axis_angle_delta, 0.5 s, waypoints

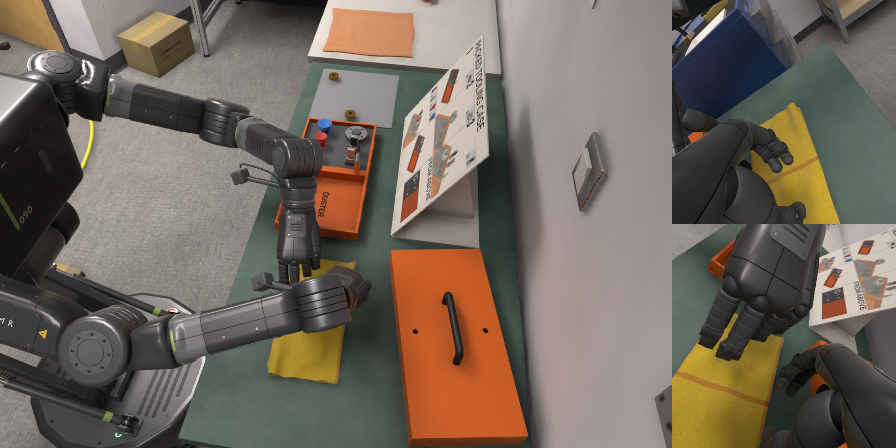R 657 -63 77, 0 0 -100, 16 99 0, 40, tips 15 20 124, 24 75 126, 6 74 125, -10 40 66, -22 39 60. L 562 2 78, 0 0 -100, -17 98 0, 39, tips 15 -20 124, 24 -74 125, 6 -74 125, -10 -40 66, -21 -39 60. Base. Camera 734 -515 862, -11 63 -77, 98 17 0

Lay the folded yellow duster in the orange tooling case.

right position: 0.0 3.3 -3.0; rotation: -0.01 -0.02 1.00 9.6; gripper: 4.0; thumb: 0.0 0.0 0.0; index: 0.0 0.0 0.0; middle: 0.0 -0.1 0.0; ring: 0.0 0.0 -0.1; little: 0.0 0.0 0.0
left position: 0.1 -3.1 -2.9; rotation: -0.03 -0.05 -1.00 9.4; gripper: 4.0; thumb: 0.0 0.0 0.0; index: 0.0 0.0 0.0; middle: 0.0 0.0 0.0; ring: 0.0 0.0 -0.1; little: 0.0 0.0 0.0
base: 0.0 0.0 0.0
